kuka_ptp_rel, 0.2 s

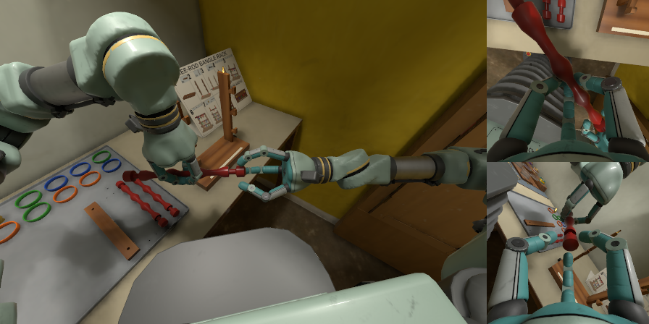R joints 79 69 -100 141 24 11 116, 340 -59 243, 16 99 -4, 95 -14 26, 40, tips 0 -28 146, 24 14 146, -24 14 146. L joints 97 24 -71 124 -120 131 47, 352 72 237, 0 0 -100, 99 -15 0, 3, tips 0 17 145, 4 -1 146, -7 -1 145. Torso joints 299. Base. Head -10 48. Camera 103 -15 552, 66 -12 -75, -17 -98 0

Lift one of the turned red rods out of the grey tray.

R: PTP_REL {A1 1.22, A2 -0.18, A3 -0.19, A4 0.06, A5 0.34, A6 -0.28, A7 0.85}
R: GRIP(39.7)
L: GRIP(0.0)
